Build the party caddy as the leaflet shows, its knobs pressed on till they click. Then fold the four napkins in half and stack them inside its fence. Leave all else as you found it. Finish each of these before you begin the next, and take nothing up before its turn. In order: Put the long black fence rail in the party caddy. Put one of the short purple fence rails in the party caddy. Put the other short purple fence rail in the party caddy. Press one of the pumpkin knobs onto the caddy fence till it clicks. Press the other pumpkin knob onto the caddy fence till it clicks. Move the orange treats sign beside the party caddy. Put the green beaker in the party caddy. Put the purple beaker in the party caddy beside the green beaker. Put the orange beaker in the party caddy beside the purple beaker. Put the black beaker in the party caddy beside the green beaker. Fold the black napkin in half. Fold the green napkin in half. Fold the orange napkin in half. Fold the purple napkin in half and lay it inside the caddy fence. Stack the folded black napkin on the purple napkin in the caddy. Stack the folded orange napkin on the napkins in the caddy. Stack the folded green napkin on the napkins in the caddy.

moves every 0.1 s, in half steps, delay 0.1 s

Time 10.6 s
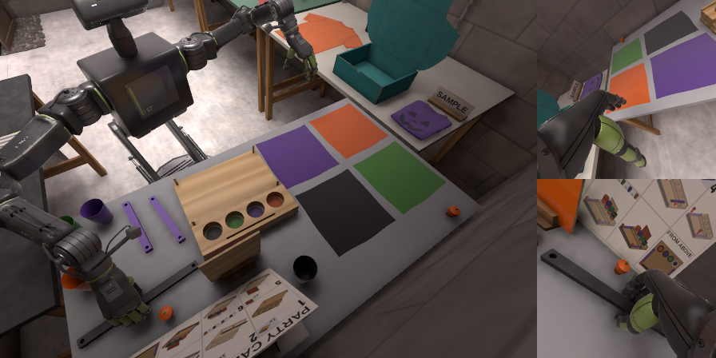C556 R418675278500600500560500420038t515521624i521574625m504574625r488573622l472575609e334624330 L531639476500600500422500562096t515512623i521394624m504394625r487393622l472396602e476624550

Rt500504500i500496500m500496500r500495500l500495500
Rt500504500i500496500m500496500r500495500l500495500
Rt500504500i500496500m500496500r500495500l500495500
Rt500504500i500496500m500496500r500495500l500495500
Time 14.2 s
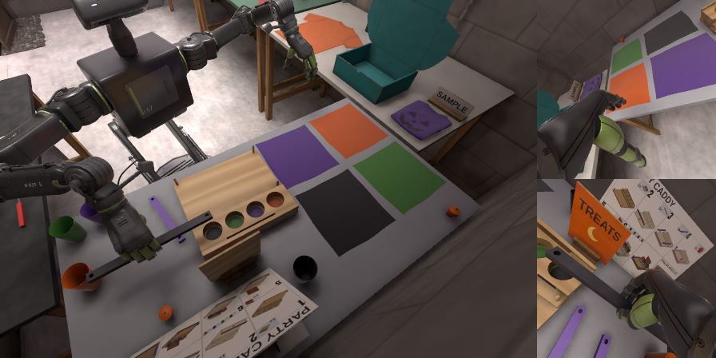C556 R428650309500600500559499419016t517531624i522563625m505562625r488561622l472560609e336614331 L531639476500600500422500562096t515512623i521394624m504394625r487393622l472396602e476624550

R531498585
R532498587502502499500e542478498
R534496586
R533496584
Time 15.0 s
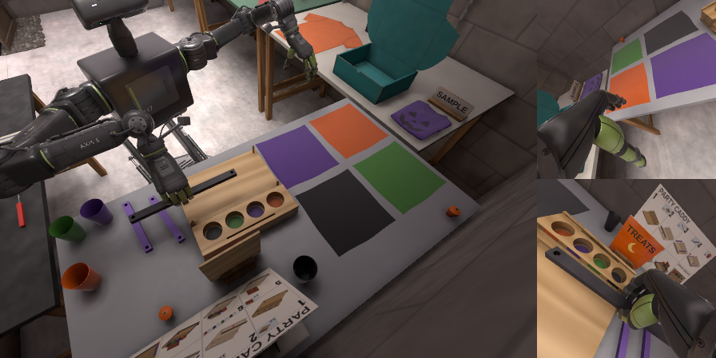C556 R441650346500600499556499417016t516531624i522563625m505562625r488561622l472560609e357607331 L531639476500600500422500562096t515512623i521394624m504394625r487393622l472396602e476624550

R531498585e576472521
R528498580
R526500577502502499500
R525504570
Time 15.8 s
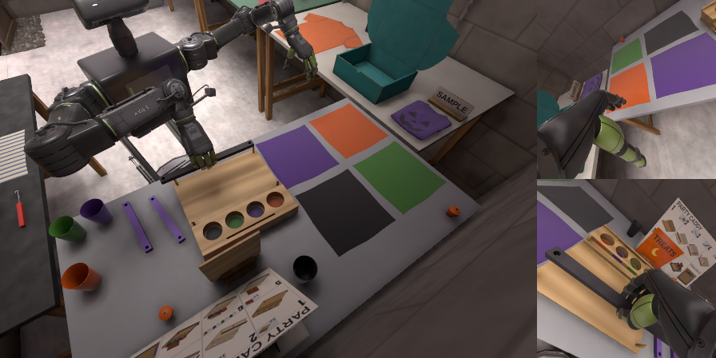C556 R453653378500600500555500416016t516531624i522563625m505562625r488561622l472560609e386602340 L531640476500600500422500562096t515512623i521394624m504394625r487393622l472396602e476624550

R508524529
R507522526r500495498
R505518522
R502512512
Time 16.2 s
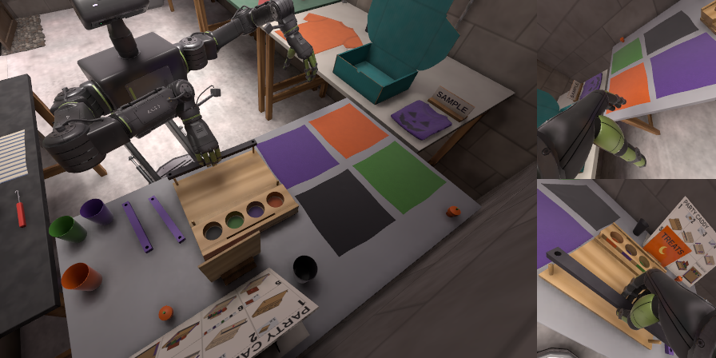C556 R455658384500600500555500416016t516531624i521563625m505562625r488561621l472560609e393602344 L531640476500600500422500562096t515512623i521394624m504394625r487393622l472396602e476624550

R501506506
R499502503
hold
hold
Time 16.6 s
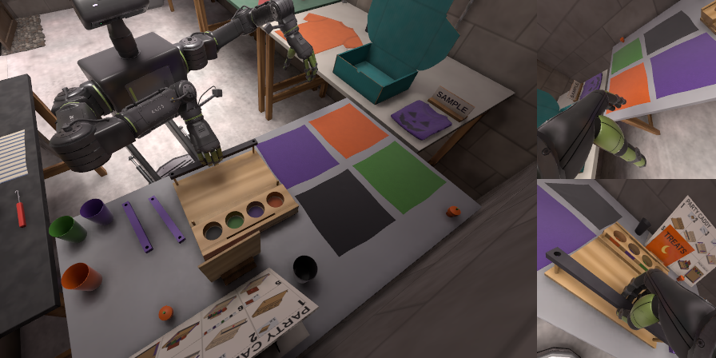C556 R455660386500600500555500416016t516531624i521563625m505562625r488561621l472560609e395603345 L531640476500600500422500562096t515512623i521394624m504394625r487393622l472396602e476624550

hold
hold
hold
R496498497
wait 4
R497500499
R496504500
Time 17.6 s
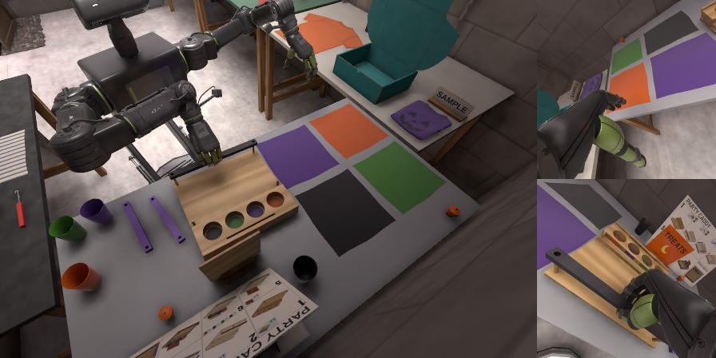C556 R455660385500600500555500416016t516531624i521563625m505562625r488561621l472560609e395604345 L531640476500600500422500562096t515512623i521394624m504394625r487393622l472396602e476624550

R496506500t499531487r501494498
R497504499
R498504501
R498506501
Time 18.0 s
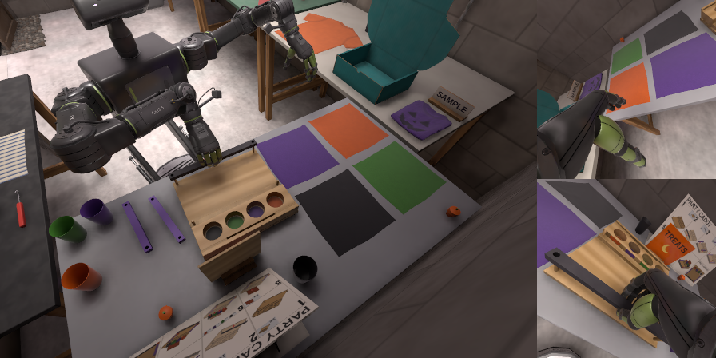C556 R454661386500600500555500416016t516531624i521562625m505562625r488561621l472560609e395604345 L531640476500600500422500562096t515512623i521394624m504394625r487393622l472396602e476624550

R499506498
R499504498
R497504499
R497506499
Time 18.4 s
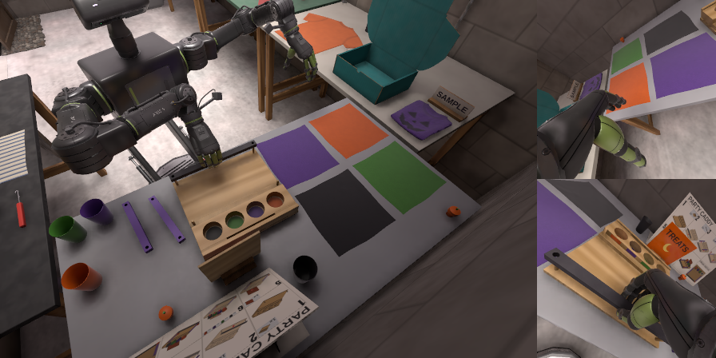C556 R455662386500600500555500416016t516531624i521562625m505562625r488561621l472560609e396605345 L531640476500600500422500562096t515512623i521394624m504394625r487393622l472396602e476624550

R498506501
R498506501
R497506499
R499508498
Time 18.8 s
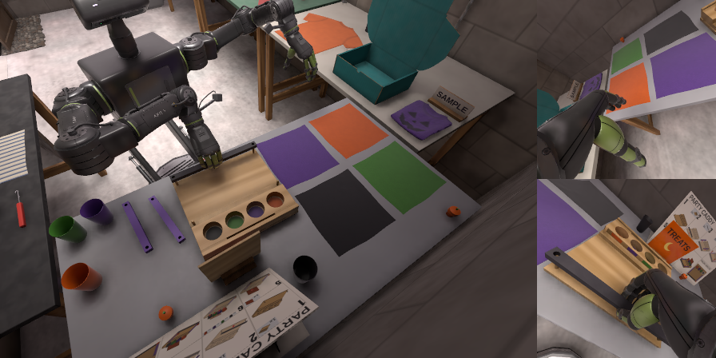C556 R454664386500600500555500416016t516531624i521562625m505562625r488561621l472560609e396606345 L531640476500600500422500562096t515512623i521394624m504394625r487393622l472396602e476624550

R499510498
R498510501
R498510501
R497510499
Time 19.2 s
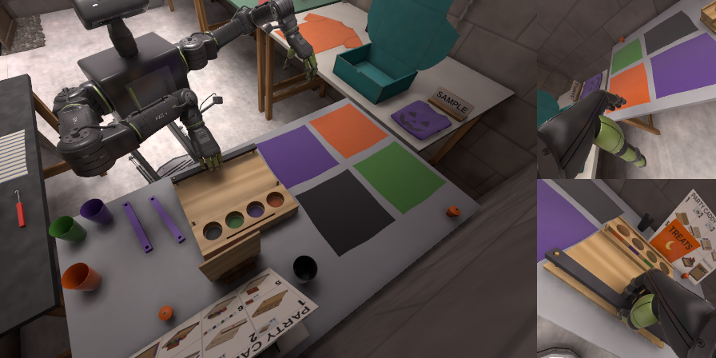C556 R455666386500600500555500416016t516531624i521562625m505562625r488561621l472560609e396607345 L531640476500600500422500562096t515512623i521394624m504394625r487393622l472396602e476624550

R497510499
R497508499
R498508501
R498510501
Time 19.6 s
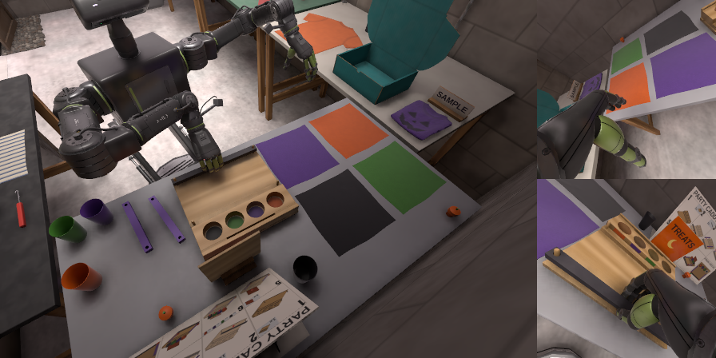C556 R454669386500600500555500416016t516531624i521562625m505562625r488561621l472560609e397609344 L531640476500600500422500562096t515512623i521394624m504394625r487393622l472396602e476624550

R497510499
R497508499
R497506499
R498504501
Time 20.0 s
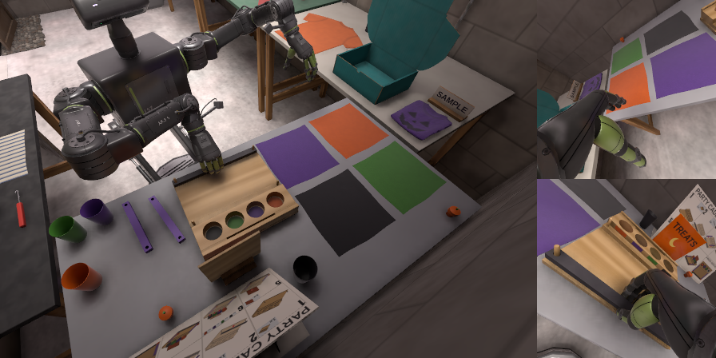C556 R454671386500600500555500416016t516531624i521562625m505562625r488561621l472560609e397610344 L531640476500600500422500562096t515512623i521394624m504394625r487393622l472396602e476624550

R500502500
R498502501
R497504499
R497504499
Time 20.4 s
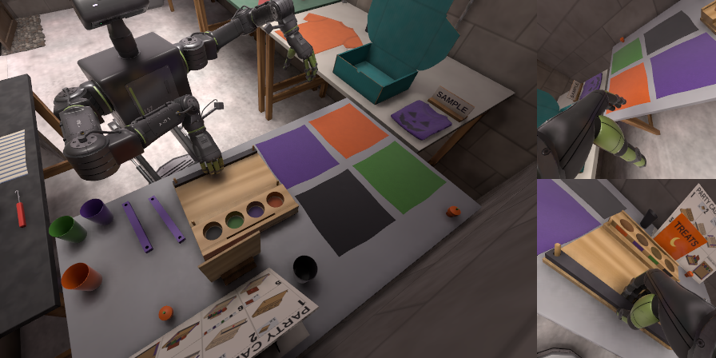C556 R455672386500600500555500416016t516531624i521562625m505562625r488561621l472560609e398611344 L531640476500600500422500562096t515512623i521394624m504394625r487393622l472396602e476624550

R497504499
hold
hold
R499498498
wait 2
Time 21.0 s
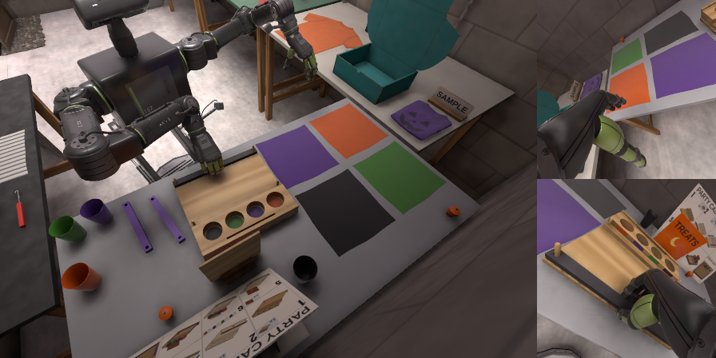C556 R455672386500600500555500416016t516531624i521562625m505562625r488561621l472560609e398611344 L531640476500600500422500562096t515512623i521394624m504394625r487393622l472396602e476624550

hold
Rt499520494i499488496m500494498r500497499
Rt500503499i500498499m500499499r500499500
Rt500498500i500502500m500502500r500502500l500502500
Rt500497500i500504500m500504500r500504500l500504500
Rt499492499i500508500m500508500r500509500l500509500
Rt499491499i500509500m500508500r500509500l500510500
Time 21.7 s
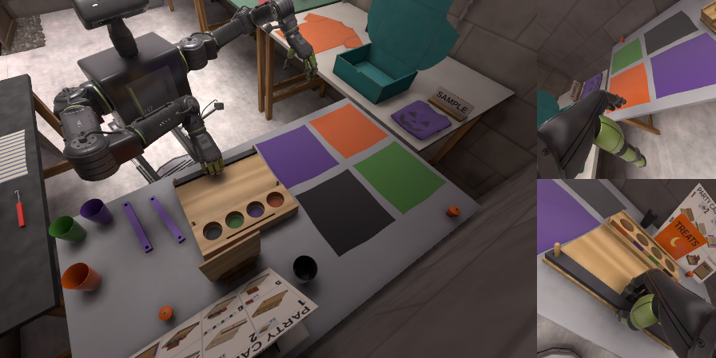C556 R455672385500600500555500416021t516528625i521564625m505564625r488562621l472561609e398611344 L531640476500600500422500562096t515512623i521394624m504394625r487393622l472396602e476624550

Rt499495500i500505500l500510500
hold
Rt500501500i500499500
Rt500501500
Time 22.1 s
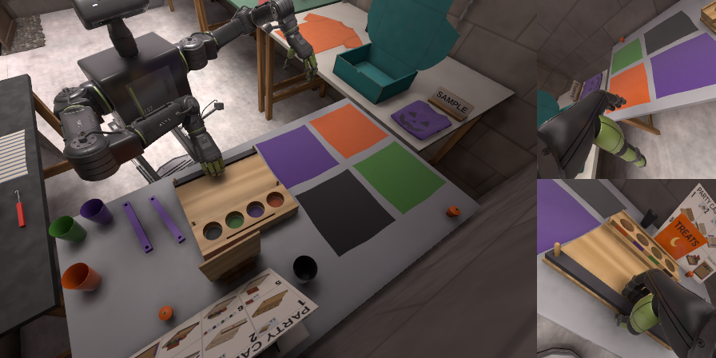C556 R455672385500600500555500416036t515521624i521572625m504571625r488571621l472573609e398611344 L531640476500600500422500562096t515512623i521394624m504394625r487393622l472396602e476624550

Rt500501500
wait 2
R497498499t500494500i500506500m500506500r500506500l500506500
R497494499
R497482499t500495500
R497472499500498500500
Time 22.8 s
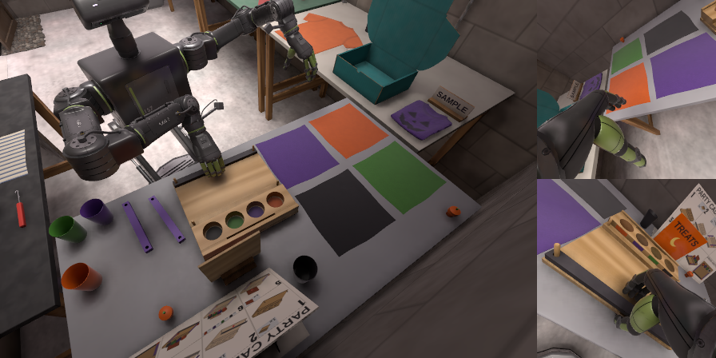C556 R454671385500600500555500416044t515517624i521576625m504577625r488577621l472579610e397611344 L531640476500600500422500562096t515512623i521394624m504394625r487393622l472396602e476624550

R497462495500494500500
R494460489500490500500
R491460482499484498500
R487466475500478500500
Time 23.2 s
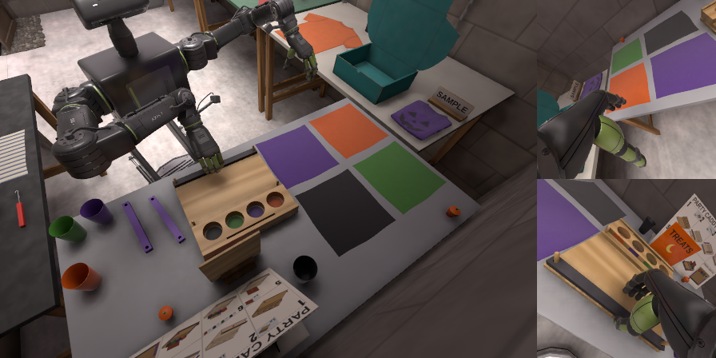C556 R454664384500600500559500420046t515516624i521577625m504578625r488577621l472580609e394607343 L531640476500600500422500562096t515512623i521394624m504394625r487393622l472396602e476624550

R486468469500472500500
R484472465500470500500
R483476464500468500500
R482480464500466500500
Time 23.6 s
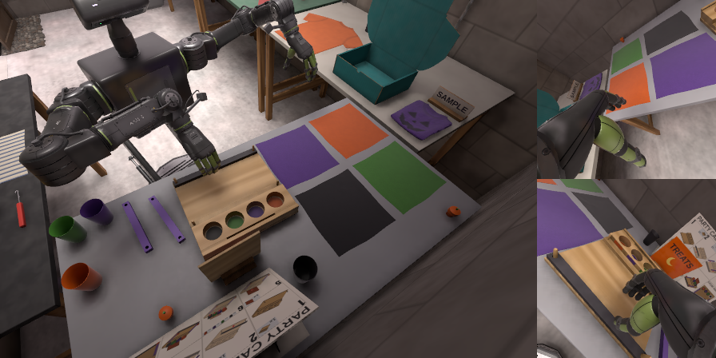C556 R451657378500600500575500434046t515516624i521577625m504578625r488577621l472580609e382606337 L531639476500600500422500562096t515512623i521394624m504394625r487393622l472396602e476624550

R481486467500468500500
R479490468500468500500
R476496467499466498500e428512483
R474500468499466498500
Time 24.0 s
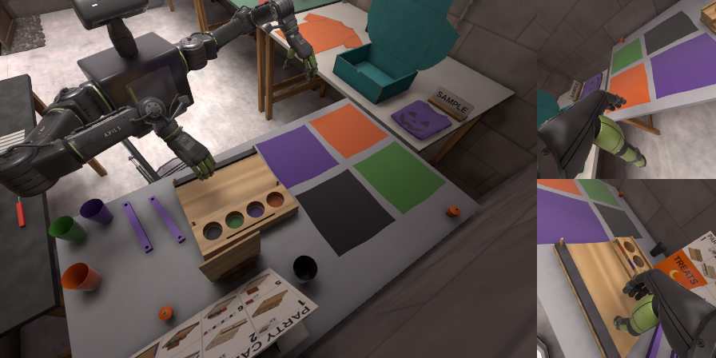C556 R447655371500600500589500454046t515516624i521577625m504578625r488577621l472580609e368608332 L531640476500600499422500562096t515512623i521394624m504394625r487393622l472396602e476624550

R473502469500466500500
R474504471501468502500
R475504470501468502500
R475504470500466500500
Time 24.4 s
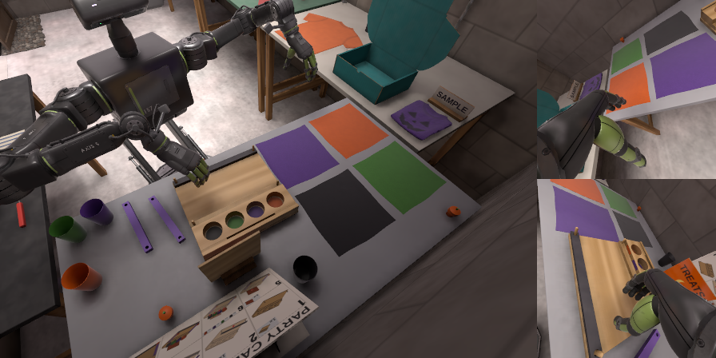C556 R442656364500600500597500478046t515516624i521577625m504578625r488577621l472580609e353612329 L531639476500600499422500562096t515512623i521394624m504394625r487393622l472396602e476624550

R473504469500466500500
R472504467500466500500
R473504469500466500500
R474502468500468500500
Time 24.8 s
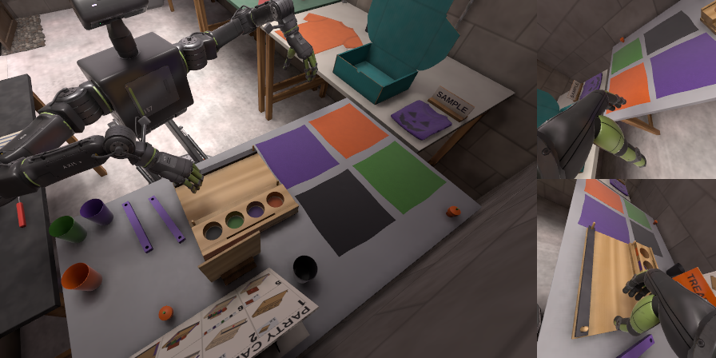C556 R436657358500600500600500503046t515516624i521577625m504578625r488577621l472580609e342617329 L531639476500600499422500562096t515512623i521394624m504394625r487393622l472396602e476624550

R474504468500466500500
R474504468500466500500
R474504471500466500500
R474504471498466501500
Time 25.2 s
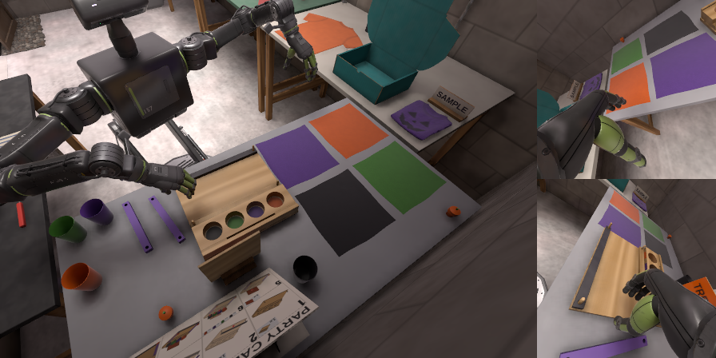C556 R431657351501600501596499528046t515516624i521577625m504578625r488577621l472580609e336620330 L531639476500600500422500562096t515512623i521394624m504394625r487393622l472396602e476624550

R475504470498466501500
R475504470500468500500
R474504468500468500500
R473506469500468500500
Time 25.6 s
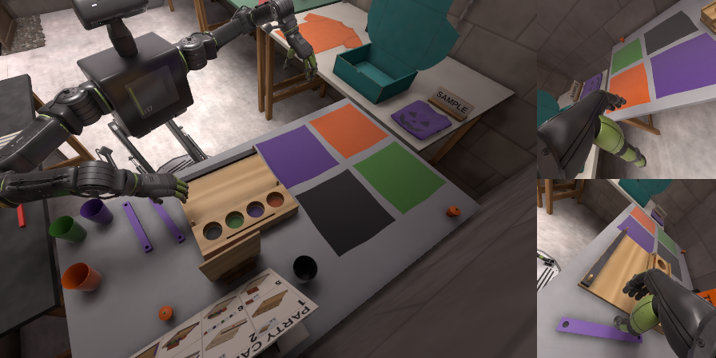C556 R426658345501600500586499550046t515516624i521577625m504578625r488577621l472580609e333623331 L531639476500600500422500562096t515512623i521394624m504394625r487393622l472396602e476624550

R476510472500470500500
R479514477500474500500e500502500
R484522481499480503500
R485528485499488503500
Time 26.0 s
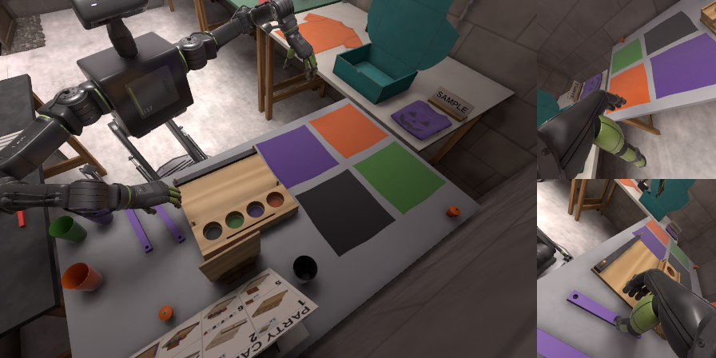C556 R421661340501600501574499567046t515516624i521577625m504578625r488577621l472580609e332624331 L531639476500600500422500562096t515512623i521394624m504394625r487393622l472396602e476624550

R490536489500494500500
R491536491
R493532495500498500500
R495526496
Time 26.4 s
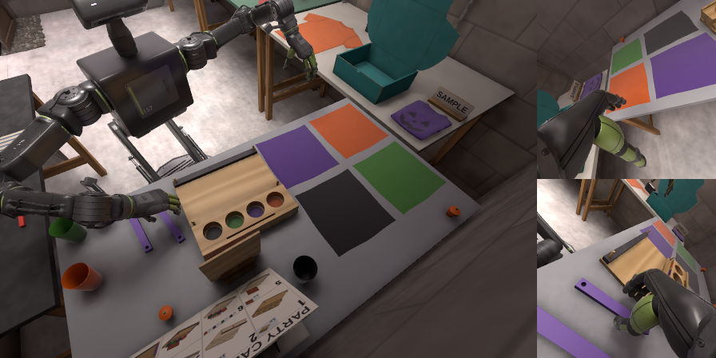C556 R419668337501600501571499570046t515516624i521577625m504578625r488577621l472580609e332627331 L531639476500600500422500562096t515512623i521394624m504394625r487393622l472396602e476624550

R498518496
R498510496
R497504499
hold
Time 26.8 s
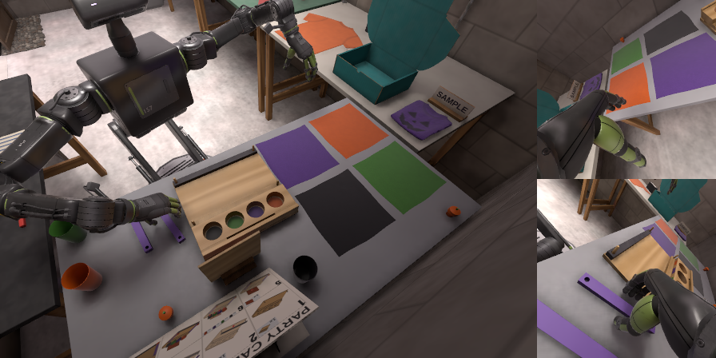C556 R419672337500600501571499571046t515516624i521577625m504578625r488577621l472580609e331628331 L531639476500600500422500562096t515512623i521394624m504394625r487393622l472396602e476624550

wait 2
R500500500
R499502498
R499506498
R500506500
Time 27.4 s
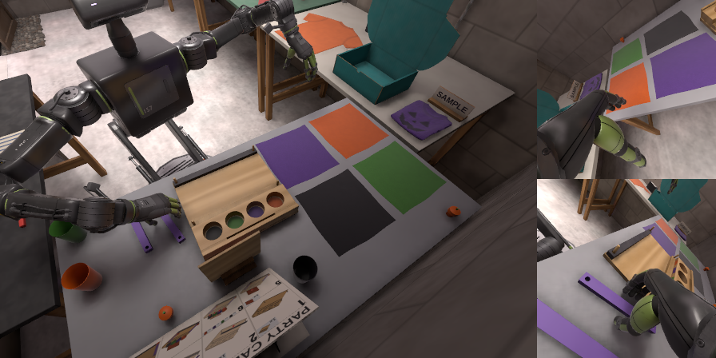C556 R419672337500600500571499571046t515516624i521577625m504578625r488577621l472580609e331628331 L531639476500600500422500562096t515512623i521394624m504394625r487393622l472396602e476624550

R500506500
R498506501
R498506501
R499504498
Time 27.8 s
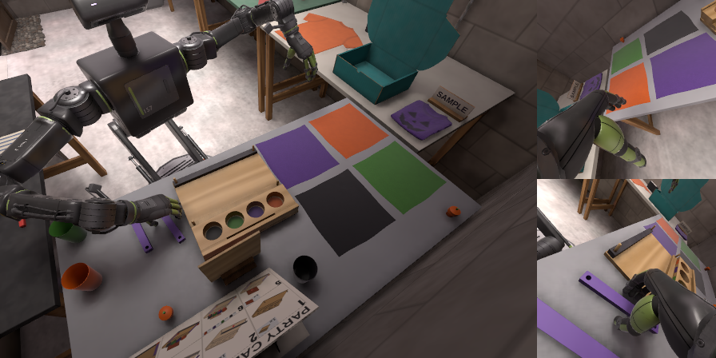C556 R419674337500600500571499571046t515516624i521577625m504578625r488577621l472580609e331629331 L531639476500600500422500562096t515512623i521394624m504394625r487393622l472396602e476624550

R499504498
hold
R500502500
R500502500
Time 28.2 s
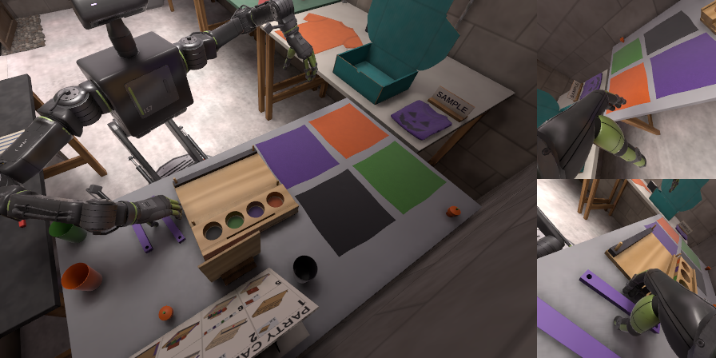C556 R419675337500600500571499571046t515516624i521577625m504578625r488577621l472580609e331629331 L531639476500600500422500562096t515512623i521394624m504394625r487393622l472396602e476624550

R500504500
hold
R499498498
hold
R500500500
hold
